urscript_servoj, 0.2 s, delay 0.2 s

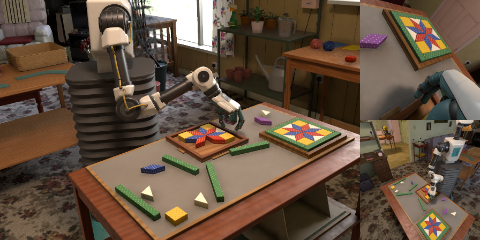R joints 2 21 115 1 -82 34, 440 -359 58, 0 0 -100, 88 -47 0, 40, tips 15 19 124, 24 74 126, 6 74 125, -10 40 66, -21 39 59. Torso joints 321. Base. Camera 158 -1607 656, 6 91 -41, 99 -9 -5
servoj([0.0428, 0.3644, 2.0114, 0.0166, -1.4382, 0.6010])
rq_move(150)
set_thumb([0.015, 0.019, 0.124])
set_index([0.024, 0.074, 0.126])
set_middle([0.006, 0.074, 0.125])
set_ring([-0.010, 0.040, 0.066])
set_little([-0.021, 0.039, 0.059])
set_torso([0.321])
set_base([0.000, 0.000, 0.0000])

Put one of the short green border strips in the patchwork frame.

servoj([0.0641, 0.3791, 1.9994, 0.0063, -1.4669, 0.6490])
rq_move(160)
set_thumb([0.015, 0.024, 0.124])
set_index([0.024, 0.072, 0.125])
set_middle([0.006, 0.072, 0.125])
set_little([-0.021, 0.038, 0.059])
set_base([0.000, 0.000, 0.0001])
